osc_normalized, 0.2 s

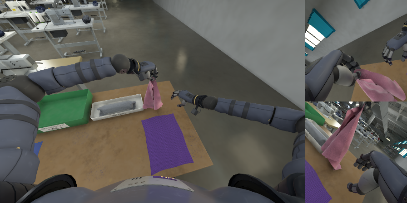R 552 -159 137, 26 35 -90, 68 60 43, 49, tips 15 15 125, 21 79 126, 4 79 125, -12 80 122, -27 81 109. L 585 -3 307, 21 -23 -95, -64 70 -31, 0, tips 17 -43 122, 21 -57 125, 4 -55 124, -13 -51 122, -28 -53 109. Base. Head 0 52. Camera 125 -1 686, 61 0 -79, 0 -100 0

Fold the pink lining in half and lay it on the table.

[0.023, 0.021, 0.008, 0.037, 0.147, 0.004, 0.10, 0.000, 0.015, 0.000, 0.000, -0.011, 0.000, 0.000, -0.006, 0.000, 0.000, 0.000, 0.000, 0.000, 0.000, 0.000, 0.000, 0.000, 0.000, 0.000, 0.000, 0.000, 1.00, 0.000, 0.000, 0.000, 0.000, 0.000, 0.000, 0.000, 0.000, 0.000, 0.000, 0.000, 0.000, 0.000, 0.000, 0.000, 0.000, 0.000, 0.000, 0.000, 0.000]
